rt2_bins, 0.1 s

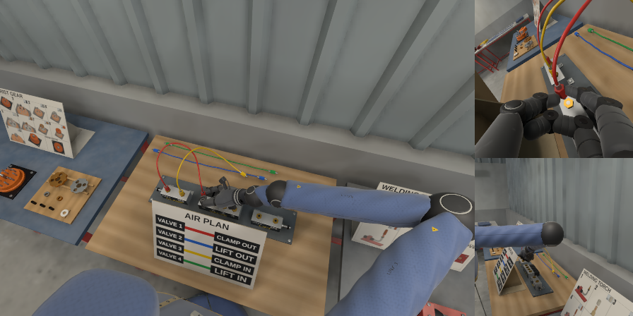R 536 142 131, -3 81 -58, 84 -29 -45, 0, tips 0 0 168, 15 28 178, -15 -24 119. Base. Camera 195 -134 1063, 52 19 -84, 33 -94 -1

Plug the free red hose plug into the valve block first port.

0 127 128 127 128 128 128 255 128 128 128 128 128 128 128 128 128 128 128 128
